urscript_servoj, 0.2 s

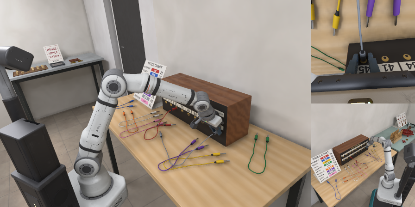R joints 55 22 95 19 40 -39, 459 -481 83, 41 -21 -89, 48 88 1, 24. Torso joints 290. Base. Camera -424 -698 682, 77 48 -43, 48 -87 -11
servoj([0.9552, 0.3862, 1.6582, 0.3396, 0.6949, -0.6734])
rq_move(198)
set_torso([0.290])
set_base([0.000, 0.000, 0.0000])

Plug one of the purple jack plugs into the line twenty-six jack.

servoj([0.9598, 0.3601, 1.6793, 0.3395, 0.6923, -0.6794])
set_base([0.000, 0.000, -0.0001])
